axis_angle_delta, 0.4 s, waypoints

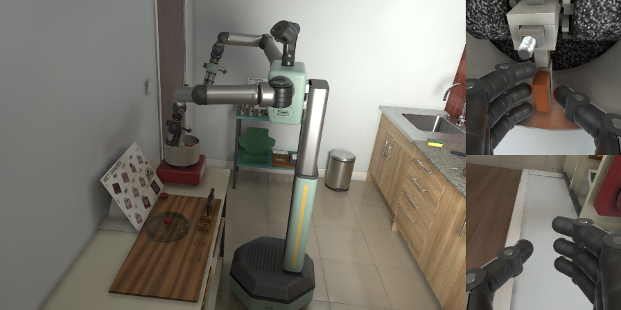R 554 -395 466, 27 9 -96, -28 96 1, 19, tips 0 -19 145, 23 17 147, 0 18 147, -23 17 146. L 664 9 216, 26 -13 -96, 8 99 -11, 21, tips 0 19 144, 23 -16 146, 0 -19 147, -23 -17 146. Base. Camera 55 1762 1016, 13 -90 -43, -99 -16 5

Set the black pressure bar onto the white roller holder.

right position: 0.0 -0.1 0.0; rotation: -0.50 -0.19 -0.84 0.6; gripper: 1.9; thumb: 0.0 0.0 0.0; index: 0.0 0.0 0.0; middle: 0.0 0.0 0.0; ring: 0.0 0.0 0.0
left position: -0.2 0.1 0.6; rotation: 0.58 0.12 0.81 0.6; gripper: 2.2; thumb: 0.0 0.0 0.0; index: 0.0 -0.2 0.1; middle: 0.0 0.0 0.0; ring: 0.0 -0.1 0.0
base: 0.0 0.0 0.0
